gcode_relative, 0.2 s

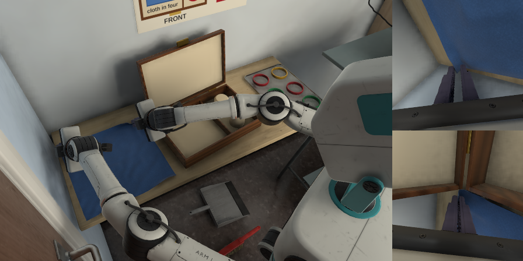R 746 39 844, 72 -8 -69, -66 23 -71, 3. L 833 284 847, 74 4 -67, -62 43 -66, 14. Base. Camera 133 433 1652, 41 -49 -77, -75 -66 2

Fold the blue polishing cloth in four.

T1 G91 G1 X0.0 Y0.0 Z0.0 A0.0 B0.0 C0.0 S19.8
T2 G91 G1 X0.0 Y0.0 Z0.0 A0.0 B0.0 C0.0 S24.7
